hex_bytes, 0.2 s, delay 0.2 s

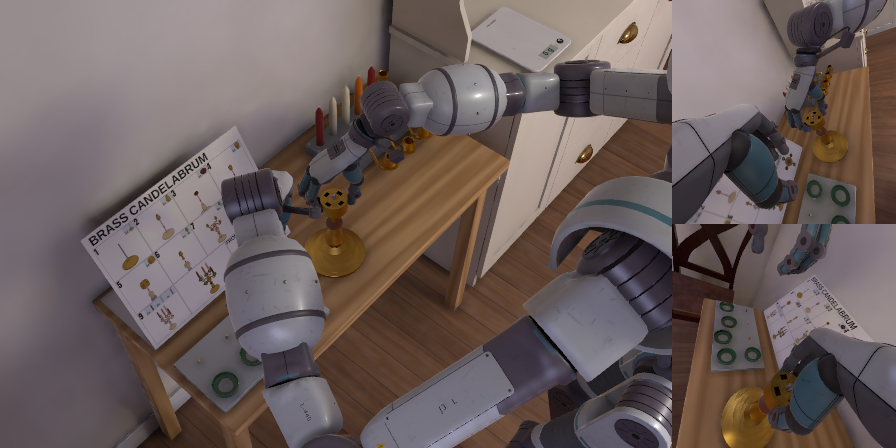R -13 1305 1063, 2 100 -3, -97 2 -22, 51, tips 21 21 153, 29 93 155, 5 91 154. L -113 1176 900, 1 100 0, -2 0 -100, 44, tips 21 -26 153, 30 -90 154, 6 -90 154. Base. Camera 1485, 0 79 61, 100 1 0

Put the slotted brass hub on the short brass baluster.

8008008008008008008F380079880D80184D80D80182680C800800800800800800A19800800800800800800800800800800800800
